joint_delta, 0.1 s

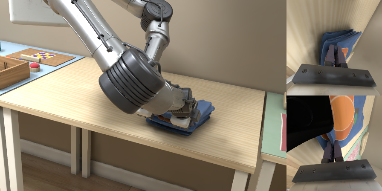R joints 48 49 -91 104 41 -21 -75, 462 -138 840, 39 62 -68, 36 57 73, 6. L joints 68 -19 -127 79 63 -105 79, 356 -71 840, 40 62 -68, 36 57 74, 7. Torso joints 504. Base. Camera 198 -1104 1325, 10 92 -38, 99 -8 8

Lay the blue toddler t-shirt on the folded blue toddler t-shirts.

R500500499499500499500498 L500500500501500501501499 B500500500
